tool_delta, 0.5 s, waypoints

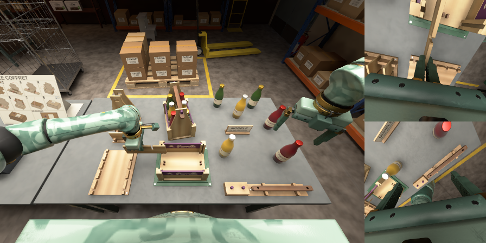R 377 383 253, 0 100 -1, 88 0 -48, 110. L -185 562 297, 0 100 0, 0 0 -100, 5. Base. Head 0 52. Camera 692, 0 78 62, 100 0 0

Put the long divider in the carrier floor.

R500500500 L652528510500500500495 B500500500
